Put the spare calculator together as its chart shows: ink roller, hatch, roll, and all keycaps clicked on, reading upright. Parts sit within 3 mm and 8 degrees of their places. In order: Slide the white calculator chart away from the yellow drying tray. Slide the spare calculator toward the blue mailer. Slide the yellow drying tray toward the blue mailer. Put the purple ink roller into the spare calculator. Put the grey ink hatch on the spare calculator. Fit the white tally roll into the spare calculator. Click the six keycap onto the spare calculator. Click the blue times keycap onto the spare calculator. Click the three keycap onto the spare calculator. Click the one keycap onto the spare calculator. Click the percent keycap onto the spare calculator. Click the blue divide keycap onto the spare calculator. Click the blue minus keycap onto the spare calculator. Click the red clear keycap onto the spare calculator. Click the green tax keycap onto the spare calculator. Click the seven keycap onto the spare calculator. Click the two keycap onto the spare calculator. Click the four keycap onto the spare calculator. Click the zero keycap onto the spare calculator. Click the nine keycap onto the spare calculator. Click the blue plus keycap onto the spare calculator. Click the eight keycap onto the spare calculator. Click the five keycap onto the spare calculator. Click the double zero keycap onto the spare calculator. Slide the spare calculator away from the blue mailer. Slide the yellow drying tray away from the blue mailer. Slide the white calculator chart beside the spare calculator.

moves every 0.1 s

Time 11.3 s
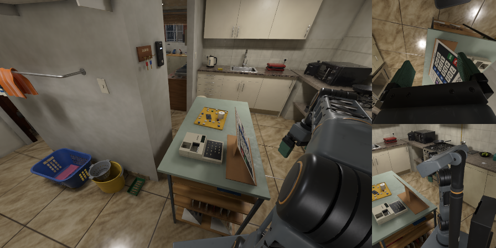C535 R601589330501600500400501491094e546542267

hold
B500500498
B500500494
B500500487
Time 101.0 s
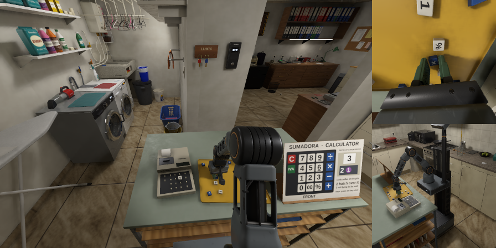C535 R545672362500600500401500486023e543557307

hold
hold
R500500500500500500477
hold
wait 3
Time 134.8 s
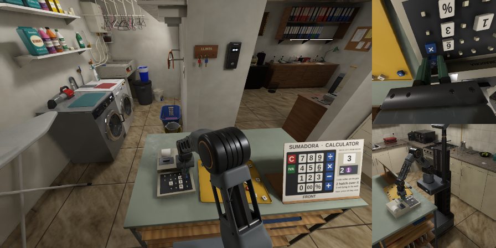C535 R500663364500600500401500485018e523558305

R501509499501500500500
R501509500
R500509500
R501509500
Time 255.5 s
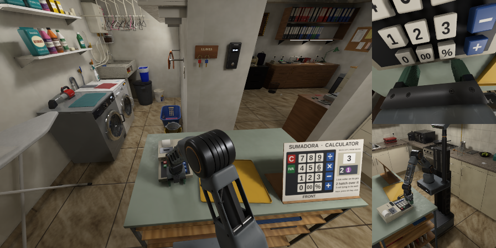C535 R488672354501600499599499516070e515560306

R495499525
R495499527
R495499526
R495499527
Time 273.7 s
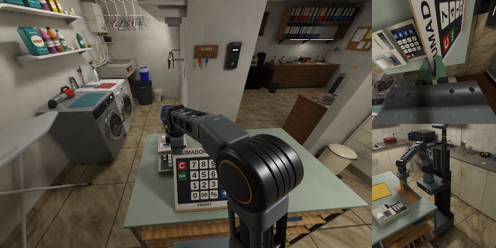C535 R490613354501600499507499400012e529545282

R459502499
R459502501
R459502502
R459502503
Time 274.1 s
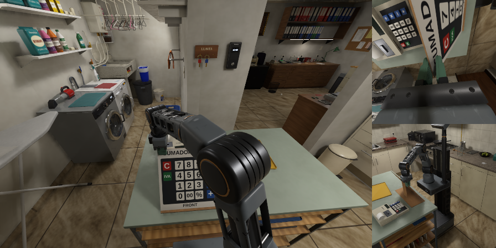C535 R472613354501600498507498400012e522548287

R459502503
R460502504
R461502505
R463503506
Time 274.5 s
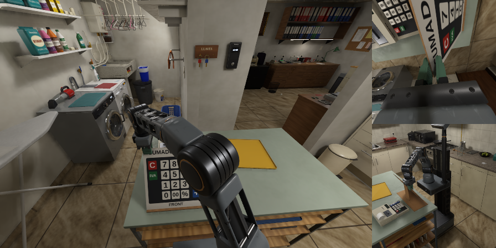C535 R455613355501600498507498400012e512554292

R468503505
R474503505
R482503504
R489503504
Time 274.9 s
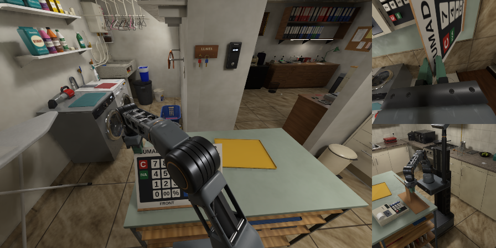C535 R446613356501600498507498400012e505560297

R495503503
hold
hold
R500503502502501500511
hold
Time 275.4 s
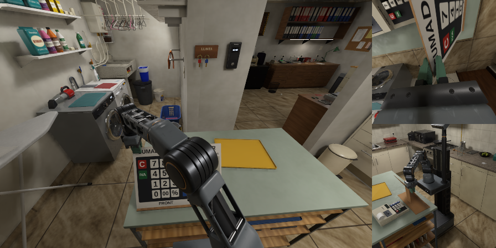C535 R445613356501600498507498400013e504561297

hold
hold
R501498501501500500500
R500494501
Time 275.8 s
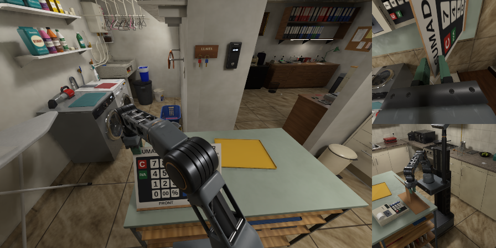C535 R445613356501600500507500400023e504561297

R500491501
R500488500
R501487500
R500491500
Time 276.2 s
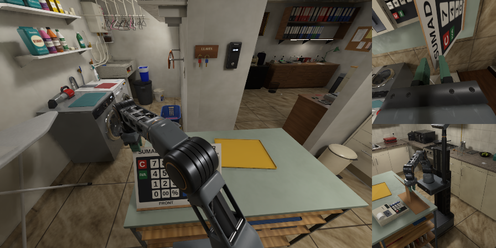C535 R445608356501600500507500400023e504561297

hold
hold
hold
R508489494500500499540
R518479486501500497540
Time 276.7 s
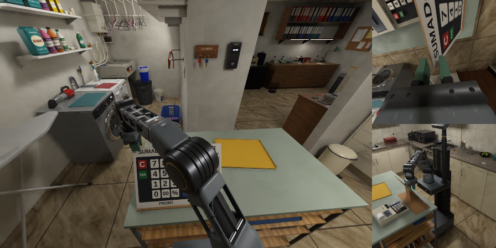C535 R445607356501600500507500400023e505560296

R531476474501500495540
R541480466500500493540
R547484461500500493540
R549488459500500492540
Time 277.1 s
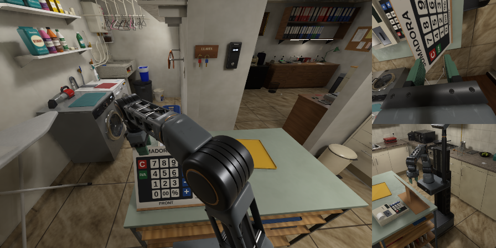C535 R462598342510600501507501400049e517548283

R549491459500500492540
R547493460500500492536
R542495464500500492500
R535497471500500493500
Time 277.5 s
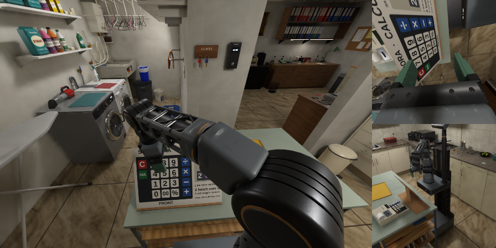C535 R482595326520598502507501400085e533542267

R524499481
R515499488499500497500
R507499494
hold
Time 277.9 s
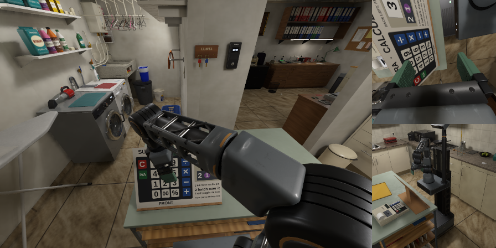C535 R489594320525597502507500400094e539542262

hold
hold
hold
hold
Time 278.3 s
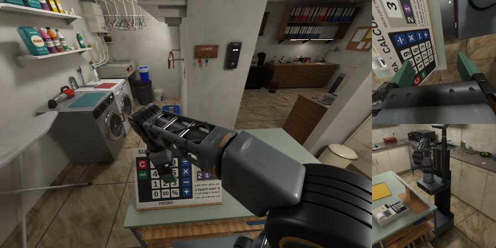C535 R489594319525597502507500400094e539542262

hold
hold
hold
hold
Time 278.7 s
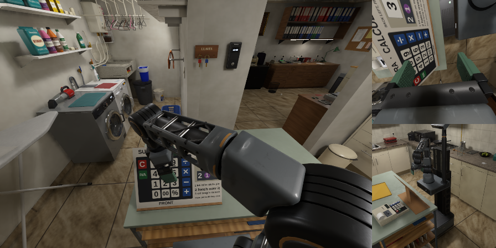C535 R489594319525597502507500400094e539542262

done
